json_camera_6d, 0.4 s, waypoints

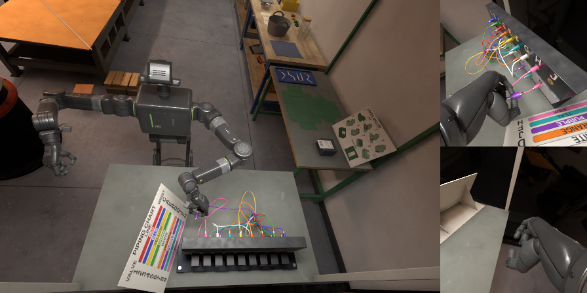R -668 100 904, 21 60 77, -14 80 -58, 15, tips 17 26 106, 17 68 108, 7 43 74, -10 40 66, -22 39 60. L -119 344 1010, -37 76 54, -93 -29 -23, 2, tips 17 -34 106, 19 -58 107, 7 -45 63, -10 -42 56, -22 -42 51. Base. Camera 2057, 15 -56 -81
{"right": {"position": [-0.668, 0.100, 0.904], "rotation": [0.967, -0.013, -0.255, -0.143, 0.800, -0.582], "gripper": 0.015, "thumb": [0.017, 0.026, 0.106], "index": [0.017, 0.068, 0.108], "middle": [0.007, 0.043, 0.074], "ring": [-0.010, 0.040, 0.066], "little": [-0.022, 0.039, 0.060]}, "left": {"position": [-0.119, 0.344, 1.010], "rotation": [0.016, 0.584, -0.811, -0.930, -0.289, -0.226], "gripper": 0.002, "thumb": [0.017, -0.034, 0.106], "index": [0.019, -0.058, 0.107], "middle": [0.007, -0.045, 0.063], "ring": [-0.010, -0.042, 0.056], "little": [-0.022, -0.042, 0.051]}, "base": [0.000, 0.000, 0.000]}

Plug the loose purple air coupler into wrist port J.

{"right": {"position": [-0.668, 0.100, 0.904], "rotation": [0.967, -0.013, -0.255, -0.143, 0.800, -0.583], "gripper": 0.015, "thumb": [0.017, 0.026, 0.106], "index": [0.017, 0.069, 0.108], "middle": [0.007, 0.044, 0.073], "ring": [-0.010, 0.041, 0.066], "little": [-0.021, 0.039, 0.060]}, "left": {"position": [-0.130, 0.397, 0.994], "rotation": [0.208, 0.592, -0.778, -0.927, -0.133, -0.350], "gripper": 0.000, "thumb": [0.019, -0.039, 0.103], "index": [0.020, -0.052, 0.104], "middle": [0.007, -0.045, 0.063], "ring": [-0.011, -0.042, 0.056], "little": [-0.022, -0.042, 0.050]}, "base": [0.000, 0.000, 0.000]}
